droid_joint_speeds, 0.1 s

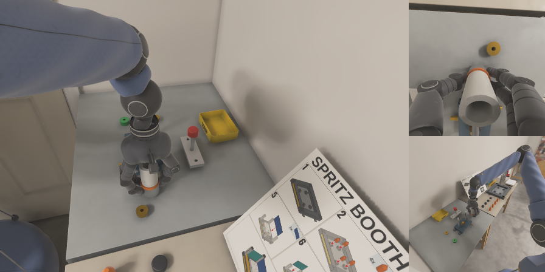R joints 9 121 -23 127 -63 17 -17, 444 -633 39, 0 0 -100, -76 65 0, 33, tips 0 -28 176, 15 28 178, -15 26 178. Torso joints 513. Base. Camera 168 -924 578, 65 35 -68, 54 -84 8

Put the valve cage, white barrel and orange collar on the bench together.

[0.00, 0.00, 0.00, 0.00, 0.00, 0.00, 0.00, 0.88, 0.000, 0.000, 0.000, 0.000, 0.000, 0.000, 0.000, 0.000, 0.000, 0.000, 0.000, 0.000, 0.00]
